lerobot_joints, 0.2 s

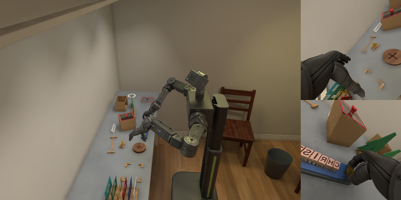R joints 87 60 -116 119 33 -65 98, 489 -256 896, 0 0 -100, 96 -29 0, 19, tips 13 24 104, 20 54 105, 5 58 105, -9 36 47, -18 35 43. L joints -47 105 59 121 83 -63 36, 481 291 1128, 0 0 -100, -98 20 0, 81, tips 13 10 103, 18 -89 104, 3 -90 105, -11 -90 102, -24 -88 86. Torso joints 761. Base. Camera 279 1374 2079, 9 -86 -50, -100 -9 -2
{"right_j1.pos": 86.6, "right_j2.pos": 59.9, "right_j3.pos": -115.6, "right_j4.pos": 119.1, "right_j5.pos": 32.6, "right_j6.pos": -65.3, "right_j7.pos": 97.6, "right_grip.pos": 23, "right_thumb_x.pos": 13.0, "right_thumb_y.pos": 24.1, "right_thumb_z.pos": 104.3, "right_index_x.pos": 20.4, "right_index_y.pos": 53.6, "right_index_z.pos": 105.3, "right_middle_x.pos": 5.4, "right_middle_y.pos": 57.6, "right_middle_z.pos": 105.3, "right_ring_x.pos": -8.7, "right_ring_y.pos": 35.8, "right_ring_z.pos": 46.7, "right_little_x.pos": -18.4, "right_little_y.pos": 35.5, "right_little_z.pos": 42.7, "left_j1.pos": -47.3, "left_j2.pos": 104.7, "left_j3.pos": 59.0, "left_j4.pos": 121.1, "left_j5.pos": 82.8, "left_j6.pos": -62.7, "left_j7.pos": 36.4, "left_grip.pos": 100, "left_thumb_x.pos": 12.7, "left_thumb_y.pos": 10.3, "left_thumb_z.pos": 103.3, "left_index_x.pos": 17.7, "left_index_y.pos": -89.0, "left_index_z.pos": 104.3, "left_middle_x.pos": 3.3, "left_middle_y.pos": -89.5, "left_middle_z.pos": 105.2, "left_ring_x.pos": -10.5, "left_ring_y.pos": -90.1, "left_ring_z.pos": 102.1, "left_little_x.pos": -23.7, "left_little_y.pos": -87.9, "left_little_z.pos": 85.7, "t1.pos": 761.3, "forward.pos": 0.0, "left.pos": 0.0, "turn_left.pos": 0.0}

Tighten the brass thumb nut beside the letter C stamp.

{"right_j1.pos": 84.8, "right_j2.pos": 57.9, "right_j3.pos": -114.3, "right_j4.pos": 118.4, "right_j5.pos": 33.1, "right_j6.pos": -70.9, "right_j7.pos": 104.3, "right_grip.pos": 5, "right_thumb_x.pos": 18.6, "right_thumb_y.pos": 38.6, "right_thumb_z.pos": 99.9, "right_index_x.pos": 19.0, "right_index_y.pos": 47.6, "right_index_z.pos": 103.4, "right_middle_x.pos": 5.0, "right_middle_y.pos": 48.0, "right_middle_z.pos": 102.1, "right_ring_x.pos": -8.8, "right_ring_y.pos": 35.5, "right_ring_z.pos": 46.8, "right_little_x.pos": -17.8, "right_little_y.pos": 34.7, "right_little_z.pos": 42.5, "left_j1.pos": -47.7, "left_j2.pos": 104.6, "left_j3.pos": 58.6, "left_j4.pos": 121.5, "left_j5.pos": 82.1, "left_j6.pos": -62.3, "left_j7.pos": 36.8, "left_grip.pos": 100, "left_thumb_x.pos": 12.7, "left_thumb_y.pos": 10.3, "left_thumb_z.pos": 103.3, "left_index_x.pos": 17.7, "left_index_y.pos": -89.0, "left_index_z.pos": 104.3, "left_middle_x.pos": 3.3, "left_middle_y.pos": -89.5, "left_middle_z.pos": 105.2, "left_ring_x.pos": -10.5, "left_ring_y.pos": -90.1, "left_ring_z.pos": 102.1, "left_little_x.pos": -23.7, "left_little_y.pos": -87.9, "left_little_z.pos": 85.7, "t1.pos": 765.7, "forward.pos": 0.1, "left.pos": -0.1, "turn_left.pos": 0.0}
